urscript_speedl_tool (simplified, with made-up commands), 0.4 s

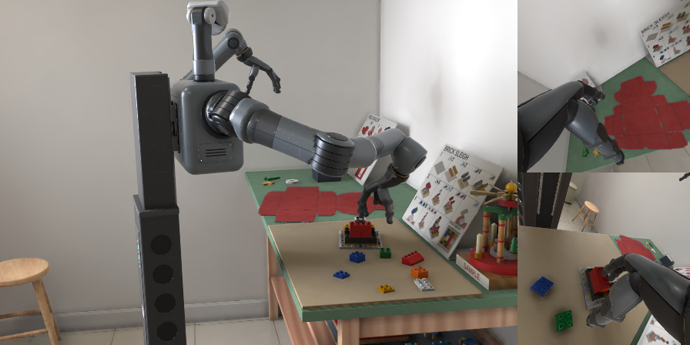R 330 512 1751, -1 100 0, -65 0 76, 78, tips 17 -1 124, 28 94 125, 6 94 124, -13 40 67. L 9 182 2346, 0 100 0, -96 0 -27, 96, tips 17 13 122, 29 -106 123, 6 -107 125, -18 -107 121. Base. Camera 629, -1 21 98, 100 3 0

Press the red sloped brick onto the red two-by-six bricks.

right: speedl(in_tool([-0.001, -0.062, 0.000, 0.00, -0.01, 0.72]), a=5)
right: rq_move(47)
right: set_thumb([0.000, 0.000, 0.000])
right: set_index([0.000, 0.000, 0.000])
right: set_middle([0.000, 0.000, 0.000])
right: set_ring([0.000, 0.000, 0.000])
left: speedl(in_tool([0.000, 0.000, 0.000, 0.00, 0.00, 0.00]), a=5)
left: rq_move(0)
left: set_thumb([0.000, 0.000, 0.000])
left: set_index([0.000, 0.000, 0.000])
left: set_middle([0.000, 0.000, 0.000])
left: set_ring([0.000, 0.000, 0.000])
set_base([0.000, 0.000, 0.000])
